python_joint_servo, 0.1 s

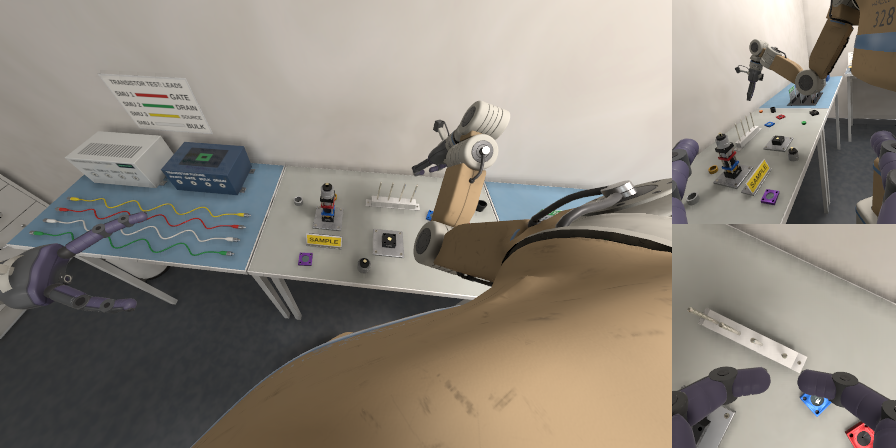R joints 25 7 45 106 0 -109 56, 399 -538 179, 40 -9 -91, -22 -98 0, 18, tips 0 -17 130, 0 17 131. L joints 58 44 -50 73 -79 58 101, 376 159 332, -23 -97 -7, -96 24 -12, 126, tips 0 75 146, 0 -74 147. Torso joints 637. Base. Camera 79 -36 646, 50 -29 -81, -50 -87 0
right.servo_j([0.445, 0.125, 0.779, 1.853, 0.008, -1.896, 0.982])
right.gripper.move(0.018)
right.move_thumb(0.000, -0.017, 0.130)
right.move_index(0.000, 0.017, 0.131)
left.servo_j([1.008, 0.765, -0.872, 1.282, -1.381, 1.012, 1.756])
left.gripper.move(0.126)
left.move_thumb(0.000, 0.075, 0.146)
left.move_index(0.000, -0.074, 0.147)
torso.move(0.637)
base.move(0.000, 0.000, 0.000)

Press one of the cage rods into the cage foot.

right.servo_j([0.430, 0.109, 0.790, 1.812, 0.010, -1.835, 0.967])
base.move(0.000, 0.000, 0.001)
